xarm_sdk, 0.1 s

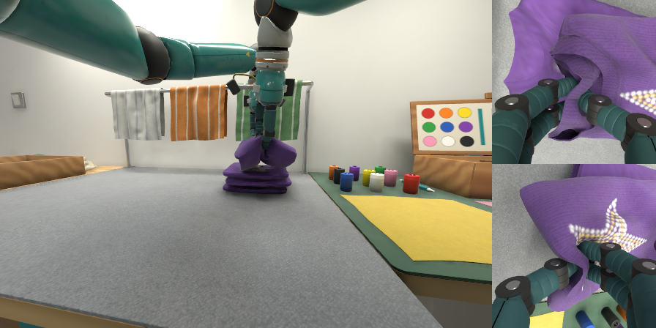R 527 246 917, 32 24 -92, 73 56 40, 0, tips 0 -2 144, 12 12 145, -12 13 146. L 642 335 919, 5 2 -100, -79 -61 -5, 0, tips 0 9 145, 12 -4 146, -12 -3 147. Base. Head 34 8. Camera 166 52 924, 82 56 -14, 57 -82 0
right.set_servo_cartesian([526.5, 246.0, 917.3, 156.6, 0.1, 127.4])
right.set_gripper_position(0)
right.move_thumb(0.0, -2.0, 144.5)
right.move_index(11.5, 11.8, 145.3)
right.move_middle(-11.5, 13.2, 146.2)
left.set_servo_cartesian([642.3, 335.2, 919.0, -177.1, -0.5, -52.2])
left.set_gripper_position(0)
left.move_thumb(0.0, 9.0, 145.1)
left.move_index(11.5, -3.7, 146.0)
left.move_middle(-11.5, -3.4, 146.6)
base.move(0.0, 0.0, 0.0)
head.move(34.4, 8.1)

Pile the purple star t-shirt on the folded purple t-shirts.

right.set_servo_cartesian([531.4, 262.2, 917.4, 155.6, 0.1, 122.4])
right.move_thumb(0.0, 22.9, 127.6)
right.move_index(11.5, -6.7, 137.1)
right.move_middle(-11.5, -9.2, 135.7)
left.set_servo_cartesian([654.6, 342.4, 919.0, -175.6, -0.6, -57.3])
left.move_thumb(0.0, -18.7, 128.1)
left.move_index(11.5, 16.6, 134.6)
left.move_middle(-11.5, 18.3, 134.3)
base.move(-0.2, 0.0, 0.0)
